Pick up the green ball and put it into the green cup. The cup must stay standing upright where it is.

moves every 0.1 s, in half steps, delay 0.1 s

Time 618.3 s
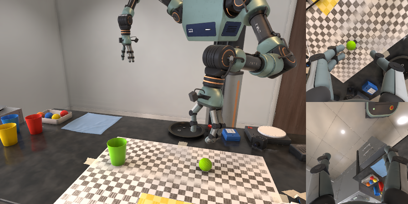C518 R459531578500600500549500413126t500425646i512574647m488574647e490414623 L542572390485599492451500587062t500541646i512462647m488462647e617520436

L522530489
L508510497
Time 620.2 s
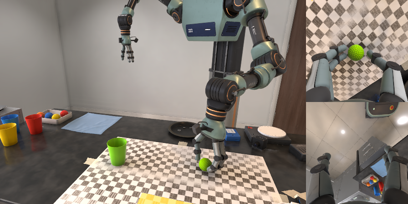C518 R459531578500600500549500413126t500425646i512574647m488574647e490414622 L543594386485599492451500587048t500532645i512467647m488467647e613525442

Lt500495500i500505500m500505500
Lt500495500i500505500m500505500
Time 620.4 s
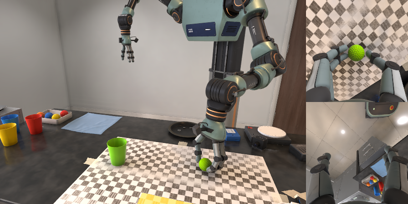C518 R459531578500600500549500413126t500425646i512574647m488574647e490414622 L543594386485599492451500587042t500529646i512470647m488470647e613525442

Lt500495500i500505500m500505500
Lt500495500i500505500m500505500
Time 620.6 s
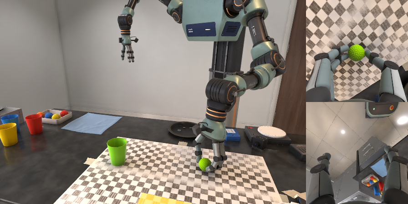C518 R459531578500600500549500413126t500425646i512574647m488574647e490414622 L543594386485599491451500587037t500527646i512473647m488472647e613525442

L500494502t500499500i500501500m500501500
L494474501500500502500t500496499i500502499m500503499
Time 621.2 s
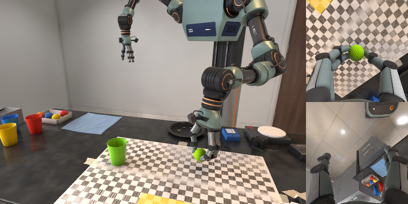C518 R459530578500600500549500413126t500425646i512574647m488574647e490414622 L537584387483598489451501587033t500524645i512475646m488474646e612525441

L411454517494500503500
L405460516494500503500
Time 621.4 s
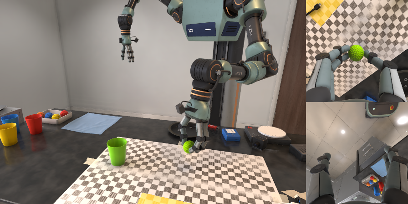C518 R459531578500600500549500413126t500425646i512574647m488574647e490414622 L525577389481597487451502587032t500524645i512476646m488475647e601526443

L407468516496498503500
L407474516493498505500t500492498i500506499m500507498
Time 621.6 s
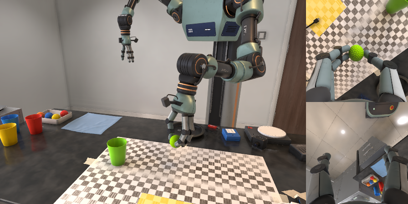C518 R459531578500600500549500413126t500425646i512574647m488574647e490414622 L514574390480597485450503587031t500524645i512476646m488475647e591526445

L403478518493500505500
L401482517493500505500
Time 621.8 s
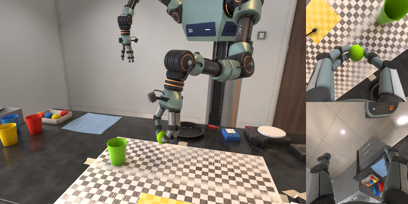C518 R459531578500600500549500413126t500425646i512574647m488574647e490414623 L504572392479596483450505586030t500523645i512477646m488475646e581525448

L401488517493498505500
L401496517493498505500
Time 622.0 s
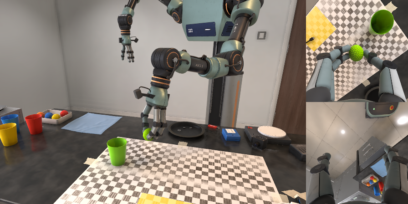C518 R459531578500600500549500413126t500425646i512574647m488574647e490414623 L496570393478596481450505586030t500523645i512477646m488475646e576524449

L405500518493500505500
L417508516
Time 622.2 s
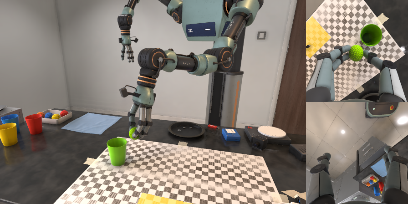C518 R459531578500600500549500413126t500425646i512574647m488574647e490414623 L484570395476595479449506586029t500523645i512477646m488476646e567520451

L432518511496500503500
L459522507
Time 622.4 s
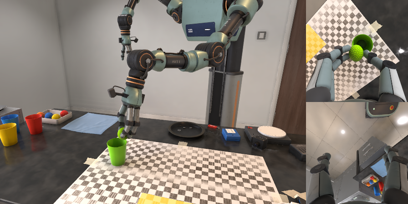C518 R459531578500600500549500413126t500425646i512574647m488574647e490414623 L475572396476594478449507586029t500523645i512477646m488476646e559514453

L483520504498498504500
L496512501
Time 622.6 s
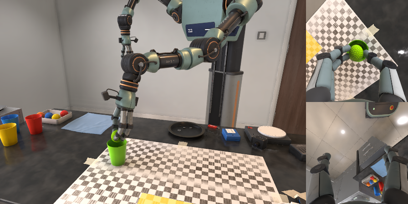C518 R459531578500600500549500413126t500425646i512574647m488574647e490414623 L471575397475594476449508585029t500522645i512477646m488476646e553509453

Lt500492498i500506499m500507499
hold
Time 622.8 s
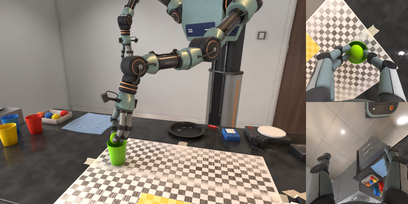C518 R459531578500600500549500413126t500425646i512574647m488574647e490414623 L471576397474594476448508585029t500522645i512477646m488476646e553509453

L504498501
hold
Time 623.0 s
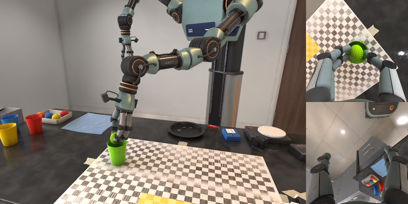C518 R459531578500600500549500413126t500425646i512574647m488574647e490414623 L471576397474594476448508585028t500522645i512478646m488476647e553509453

hold
L506498499
hold
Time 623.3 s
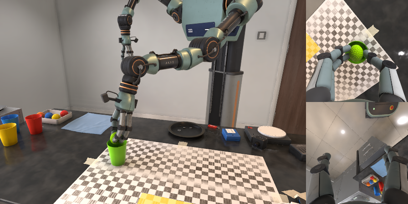C518 R459531578500600500549500413126t500425646i512574647m488574647e490414623 L471576397474594476448508585028t500522645i512478646m488476647e553509453

hold
hold
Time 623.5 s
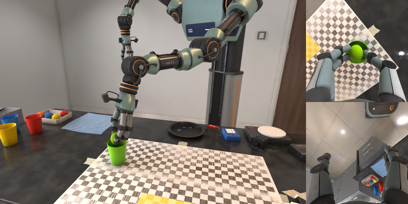C518 R459531578500600500549500413126t500425646i512574647m488574647e490414623 L471576397474593476448508585028t500522645i512478646m488476647e554510453

Lt500496499i500503499m500504499
Lt500501500i500500501m500500501
Lt500502500i500498500m500498500
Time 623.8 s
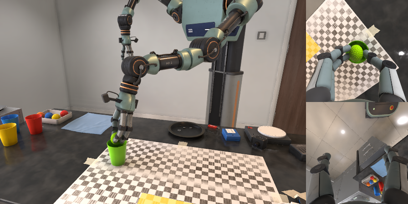C518 R459531578500600500549500413126t500425646i512574647m488574647e490414623 L471576397474594476448508585028t500522645i512478646m488476647e554510453

Lt500503500i500497500m500497500
Lt500503500i500496500m500496500
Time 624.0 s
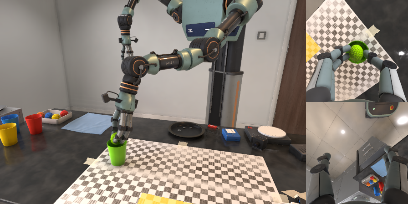C518 R459531578500600500549500413126t500425646i512574647m488574647e490414623 L471576397474594476448508585032t500524645i512476647m488475647e554510453

Lt500508500i500492500m500493500
Lt500508500m500493500
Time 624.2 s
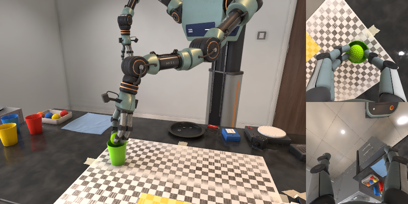C518 R459531578500600500549500413126t500425646i512574647m488574647e490414623 L471576397474594476448508585034t500526645i512475647m488473647e554510453

Lm500496500
hold
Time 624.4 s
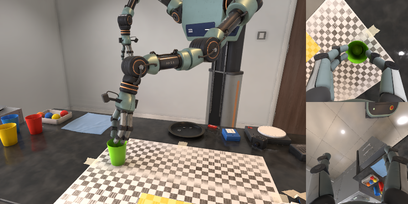C518 R459531578500600500549500413126t500425646i512574647m488574647e490414623 L471576397474593476448508585044t500531646i512470647m488469647e554510453

Li500499500
L504484501t500506500i500493500m500494500
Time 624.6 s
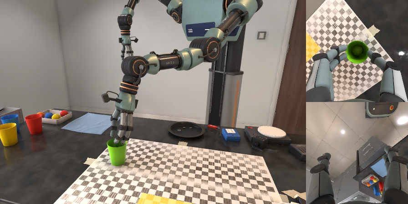C518 R459531578500600500549500413126t500425646i512574647m488574647e490414623 L471576397474593476448508585048t500533646i512468647m488468647e554510453

L506458503t500506500
L511430507t500507500i500493500m500493500
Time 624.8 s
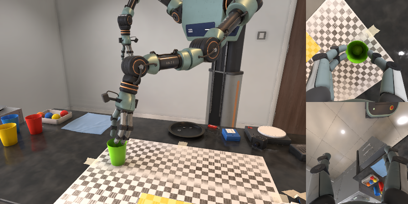C518 R459531578500600500549500413126t500425646i512574647m488574647e490414623 L471575397474593476448508585051t500534646i512467647m488467647e554510453

L519412512t500513500i500487500m500488500
L522412517t500516500i500484500m500484500
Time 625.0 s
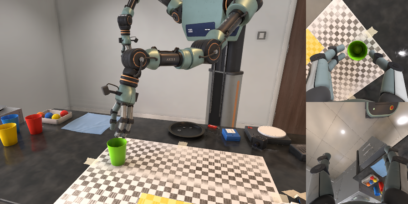C518 R459531578500600500549500413126t500425646i512574647m488574647e490414623 L473566398474593476448508585062t500540646i512461647m488461647e556513454

L522424519
L516450514m500493499
